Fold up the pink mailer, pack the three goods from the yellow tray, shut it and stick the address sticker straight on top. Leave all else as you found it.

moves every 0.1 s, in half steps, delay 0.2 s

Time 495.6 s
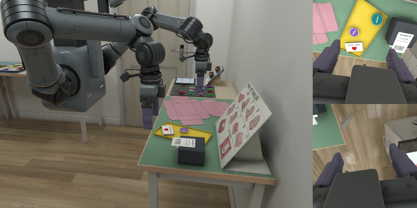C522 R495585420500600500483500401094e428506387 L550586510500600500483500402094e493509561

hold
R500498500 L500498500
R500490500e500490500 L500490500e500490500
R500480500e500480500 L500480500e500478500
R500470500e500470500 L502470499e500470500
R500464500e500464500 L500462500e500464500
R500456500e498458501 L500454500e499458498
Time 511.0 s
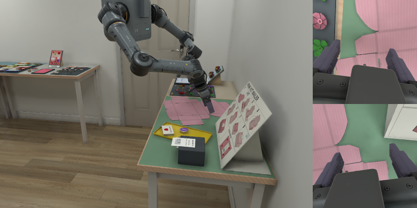C522 R576634560539592503509500400094e481559524 L568633643531595499480505402094e557553715

L497502531504496492500e484506519
L499500523504498495500e486504515
L500500514502498496500e492504513
L500500507
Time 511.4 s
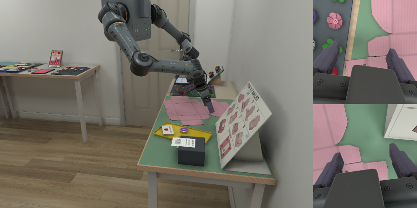C522 R576634560539592503509500400094e481559524 L568634651538593503484510402094e552555721

hold
hold
R500500500500498500460 L499500498500500500460
R500502500502498499460 L500500497500500500460
R500502500502500499460 L502500499500500500460
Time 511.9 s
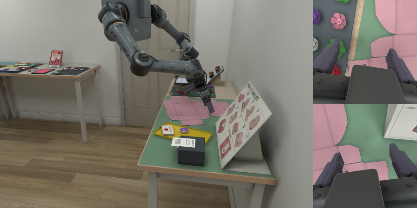C522 R576634560539592503509500400094e481559524 L568634652539592504485510402094e551555722

L500500500
R500500500500500500460
R500500500498500501460 L500500500500500500460
R500500500498500501460 L500500500500500500460
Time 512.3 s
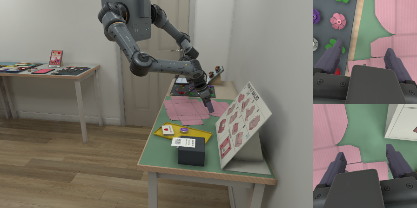C522 R576634560539592504510500400074e481559524 L568634652539592504485510402078e551555722

R500500500500500500460 L500500500500500500460
R500500500500500500469 L500500500500500500465
hold
L500500500
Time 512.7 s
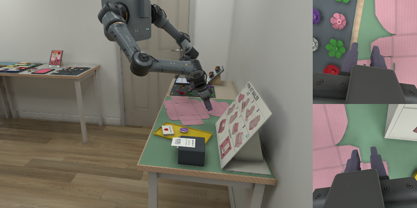C522 R576634560539592504510500400017e481559524 L568634652539592504485510402021e551555722

R498506501 L497508500
R490542502 L486544500
R481578504501498502500 L476576504500498500500
R479576505 L479574508
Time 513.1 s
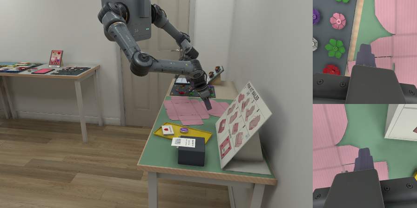C522 R576634560539592504510500400000e481560525 L567634652539592504485510402000e551556722

R490550502 L491552504
R500532500 L500532500
R500522500 L500522500
R497512500 L498512501
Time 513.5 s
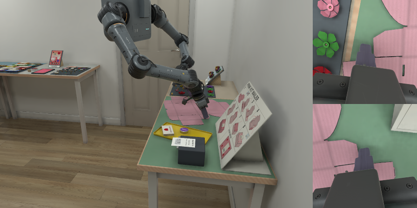C522 R572649561538592504510500401000e479564527 L564649653539592505486511402000e548556724

R499506498
hold
hold
R494502499 L494504499
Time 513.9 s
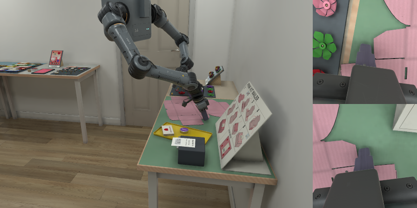C522 R573651561538592505511501401000e479564528 L564651653539592504486510401000e549556724

R483500497500502500500 L489500498500502500500
R461500493500508500500 L483500493500510500500e510492498
R440498488500514500500 L481500484500518500500e515486494
R432500487500518500500 L483500480500522500500e515486494
R432500487500518500500 L482500478500524500500
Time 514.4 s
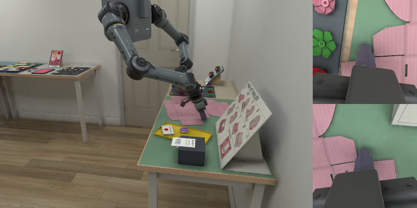C522 R569651560539592504508500400000e475565526 L562651652539592503483510402000e549556724

R433500488500516500500 L483500480500524500500
R433500488500516500500e447498473 L486498480498522501500
R433502488500518500500e450496477 L498490487498514501500
R439500489500516500500 L508476497500506500540
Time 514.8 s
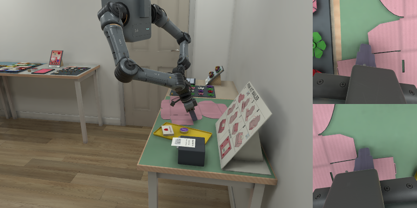C522 R554651558539592498495500400000e461567520 L558651648540592496466510406000e552553722

R467490491500510500500 L497456510500514493540
R498478497500502500530 L483442517498528487540
R504470509493492493500 L481438521498530487540
R493468517484484487500 L482442520498528487540e525432519
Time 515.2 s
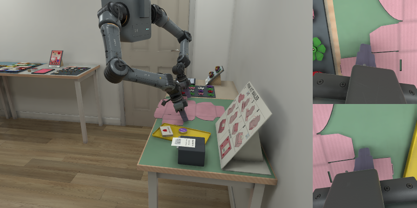C522 R542650555539592494484500401000e452566516 L557645646540591491456511411000e554549725

R479468519481482487500 L480452517498528487540
R480468524480482485500 L491460516498528487500e517462500
R480472527480480482500 L499468516497530485500e496486512
R475478530480480482500 L500474514499530484500e481500525
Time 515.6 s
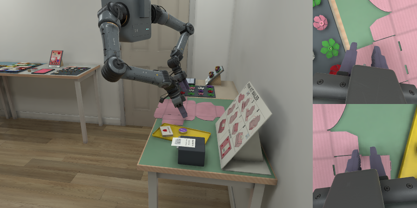C522 R540643558546588489493492401029e449563513 L553633651546586480439515422039e559535730

R471486532479480483500 L502480510499530484500e471502535
R470494533477480482500 L503482508497532482500e464502542
R470498533479480481500 L501482509499532484500e462492546
R467502530480480482500e557516533 L501482509499530484500e462484546
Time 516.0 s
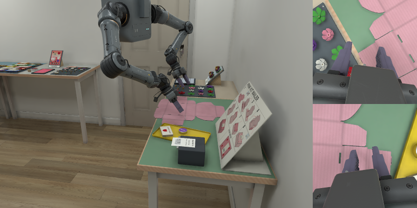C522 R535638565559579484506476403030e452557508 L553627654549581468425521438050e556532735

R467502530480480482500e526542548 L504482509497530485500e462478544
R464504535477480482500e495560555 L500486510497532485500e464476542
R463502538476480480500e469566556 L497488507497534485500e465476537
R462502539476480480500e449562553 L497488502499534484500e473478528
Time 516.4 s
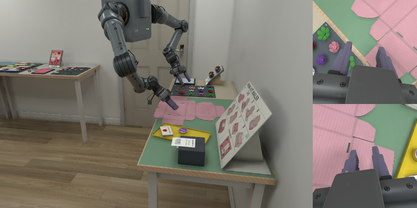C522 R528638572572568484517460410030e463560514 L553622656550574455415530456050e547529745

R462502539476480480500e440554547 L496490498499534484500
R463500541476478480500e434544541 L497494495493532483500
R463502541476478480500e430534537 L495494493487530482500
R460502540476478480500e436528535 L494496492486528483500e490500507
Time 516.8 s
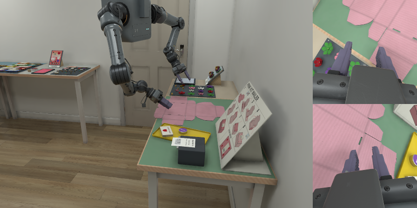C522 R519638581583554485523442422030e454573525 L553620656545568442411541479050e542524752

R461502542476478480500e444522532 L496496491485528481500
R461502542476478480500e447518530 L493498490485528481500
R461502542477476482500e446512528 L494498487485528481500
R459502543477476482500e447510525 L494498487485530481500
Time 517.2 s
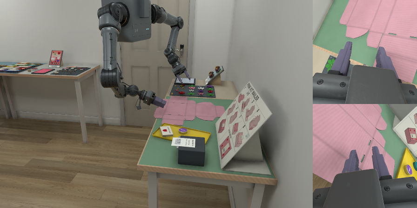C522 R511639590592538492525426438030e440579533 L552619655538555426415552494050e540524753

R459502543477478482500e451508527 L492498486485530481500
R461502545477478482500e453506528 L491500487485528481500
R461502542476478480500e457504525 L491502487485528481500
R463506538476478480500e463504524 L490504485485528481500
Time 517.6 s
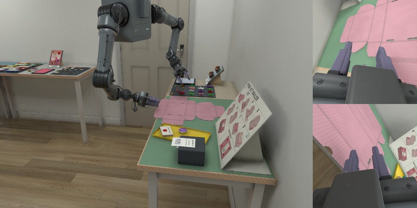C522 R502639600597524503523413457030e428582539 L550618652527541413423563506050e541526751

R470514538477476482500e468502525 L490502485485528481500
R482524530477476482500e477504526 L490502485485528481500
R492532523479478481500e486506529 L491504487485530481500
R498538521477478482500e500512532 L489504488485530481500
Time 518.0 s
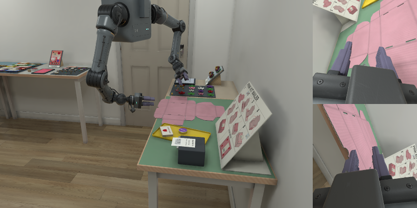C522 R494641609598511517515404478030e420582545 L548619649512527404435575513050e544531748

R501542519477478482500 L489502488486528483500
R504530512484484487500 L491502491489520488500
R503514505 L498500497495508493500
hold
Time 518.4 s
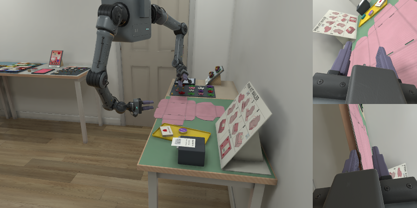C522 R493649614595501532502400496030e419585552 L545620646493515401450585516050e547536743

R498500501500500500500
hold
hold
R519502509 L498502504497508495500
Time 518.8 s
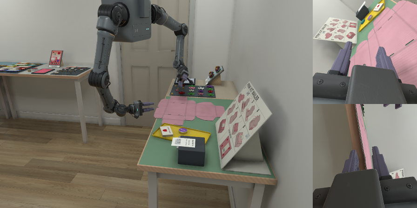C522 R493651614594500535500400500030e421585553 L545620646490513401453587516050e548536742

R546508524 L492504510489520488500
R559508529 L495502511489520488500
R550504523 L499500506
R530500511
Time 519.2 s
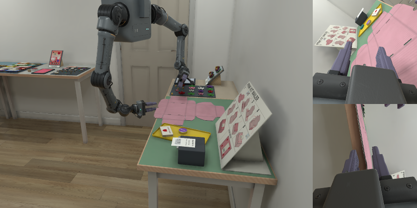C522 R498651617594500535500400499030e423587556 L544620647483510402458589516050e549538740

hold
hold
R500500500500500500470
hold
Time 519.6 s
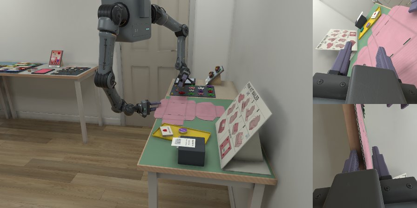C522 R505652620594500535500400500030e427588558 L544620647479508402461591516050e549538740

hold
hold
hold
hold
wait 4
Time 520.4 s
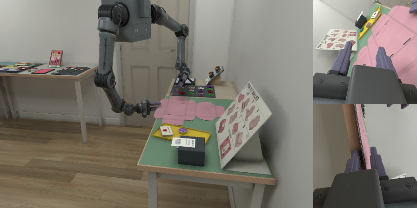C522 R505652620594500535500400500016e427588558 L544620647480508402461591516050e549538740

hold
hold
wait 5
R500478497502498506500e510492461
R500446493503498515500e513476408
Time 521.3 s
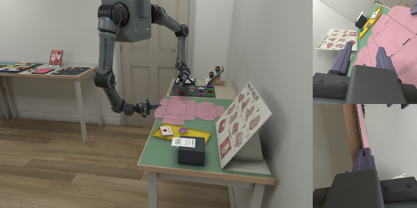C522 R505652620594500535500400500003e427588558 L544620647480508402461591516050e549538740

R495424482505494518500
R480418468510484518500
R473418458514478517500
R471420452516476516500
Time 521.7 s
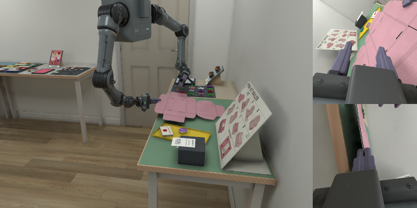C522 R504640617592510538512401497003e429583542 L544620647480508402461591516050e549538740

R471420452518478515500
R470420453519478516500
R468420451517478517500e486394414
R470420450516478516500
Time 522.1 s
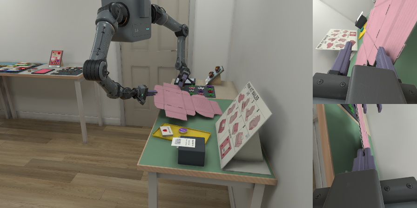C522 R497622606582516555526404488003e427565515 L544620647480508402461591516050e549538740

R476432458514480512500
R486464480
R498492497503498500500
hold
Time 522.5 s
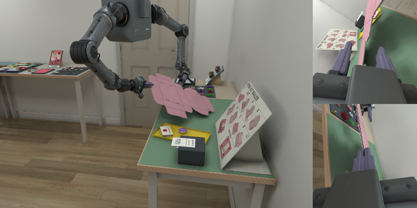C522 R491607596571518568539409484003e422541499 L544620647480508402461591516050e549538740

R502500499
L496504483
L487510443500502500500
L477514408
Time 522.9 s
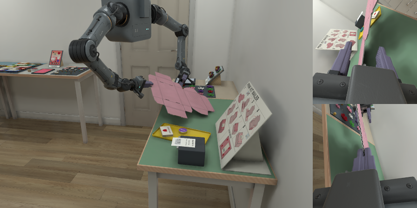C522 R491606597570518569539410483003e421540498 L544620647480508402461591516050e549538740

L477512397
L480510409
L485506430
L490504454e511514470
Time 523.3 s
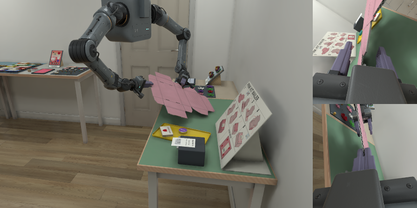C522 R491606597570518569539410483003e421540498 L539623628479508403461591516050e552545732

L496502481
hold
L501500502
L500500500502500499460
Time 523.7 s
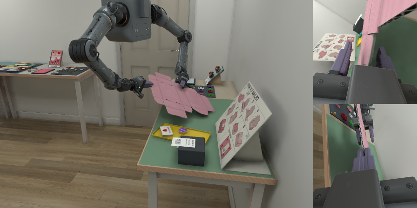C522 R491606597570518569539410483003e421540498 L537624619479508403461591516050e554549725

L500500500502500499460
L500500500500500500460
L500500500500500500460
L500500500500500500469
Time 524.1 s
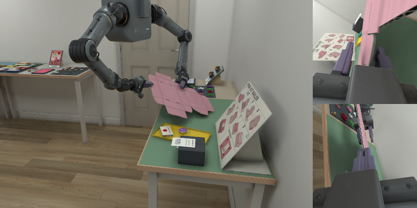C522 R491606597570518569539410483003e421540498 L538624619479509403461591517038e554548725

hold
hold
R500500500
hold
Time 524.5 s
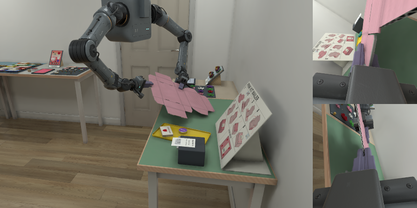C522 R491606597570518569539410483003e421540498 L538624619479509403461591517007e554549725

hold
R506506505497500507500 L510500500500506486500
R511510509493500515500 L519500499499510471500
R515512511491500516500 L523500498499512467500
R514514512493502517500 L519504499500512468500
R512514514493502517500 L517508500499512467500
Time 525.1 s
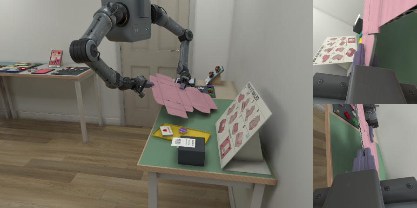C522 R493608598569525568545412486003e422540498 L540624619476512404474595518007e556547724

R515514511493502517500 L516508499500512466500e511488495
R515514511492502520500 L516508499500512466500e509486499
R516514513494502519500 L514508500498512465500
R516516513493502517500 L514508500498512465500
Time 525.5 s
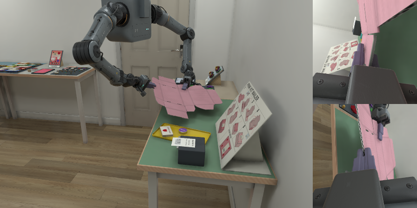C522 R496611601566537565556418490003e425541498 L544625619470518406500598519007e559544723

R516518513494502519500 L513508498498510465500e508490497
R516518513494502519500 L513508498498510465500e504492499
R518518515494502519500 L512508499498510465500e504492499
R518520515494502519500 L512510499498510465500e503494500
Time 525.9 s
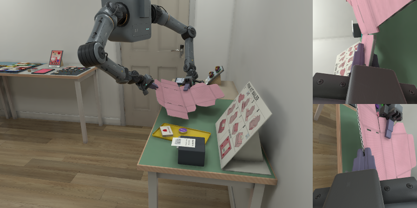C522 R499614603562547562565424492003e430544499 L547627619468523408523596516007e561541721

R519520513495504518500 L510510500496510466500e503496498
R519522513497504519500 L509510499496510466500e507494493
R521522512497504519500 L509510499496510466500e503496498
R521520512495504518500 L509512499496510466500e498500504
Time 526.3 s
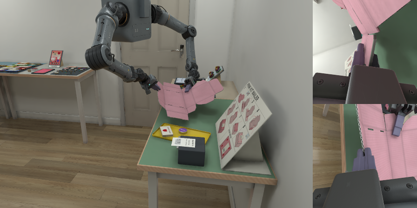C522 R503618607556559558575435494003e437547500 L550629619468530410551585510007e562540721

R519522513495504518500 L506514501496508466500
R519524513497504519500 L506514501496508466500
R521524512497504519500 L506514501494508467500
R521524512495504518500 L506514498493508466500
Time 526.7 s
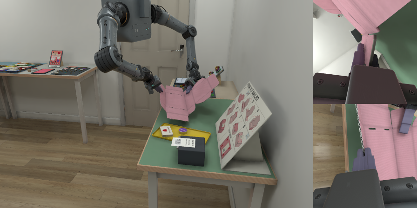C522 R507623610549568555584446493003e446550502 L552632620470536411572570504007e562540721

R521526512498506518500 L504516499493508466500e496508501
R521526512498506518500 L504518502494508467500e494510502
R522524514498506518500 L504518502494508467500
R521526512498506518500e552506522 L504518502493508466500
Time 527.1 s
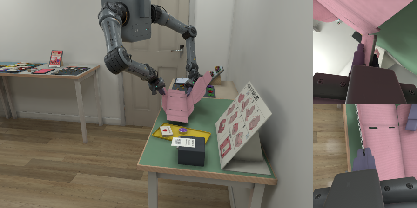C522 R511629612541576551590458491003e456552506 L554635620474539412587549496007e562540720

R522528511498506518500 L504518502493508466500
R522528511498506518500 L504520502491508467500
R521528512500506517500 L502522503491508467500
R521530512500506517500 L501524502491506467500e484524501
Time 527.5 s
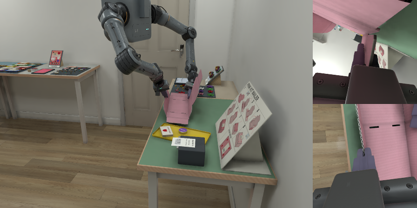C522 R515634614533581549594469489003e467554510 L555639620479540411596528490007e562542719

R520528511500506517500 L501522502491506470500
R513516508501504512500 L500512503495504482500
hold
hold
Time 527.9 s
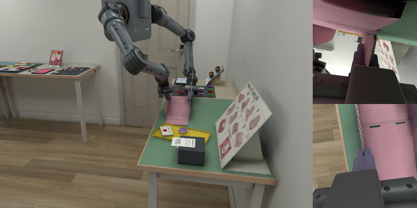C522 R519640617523586546597482484003e475556516 L556644621484539409599501483007e559547718

hold
R501502502502500499538
hold
hold
hold
